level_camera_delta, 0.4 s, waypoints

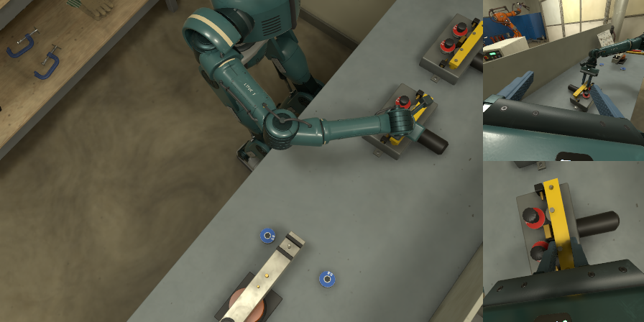R 337 1349 617, 30 89 35, 77 0 -64, 28. L 435 1064 958, 8 16 -98, -94 34 -2, 110. Base. Camera 1438, -10 93 36, 99 11 0

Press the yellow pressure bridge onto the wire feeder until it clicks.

R500498501499500501515 L499499501 B500500500
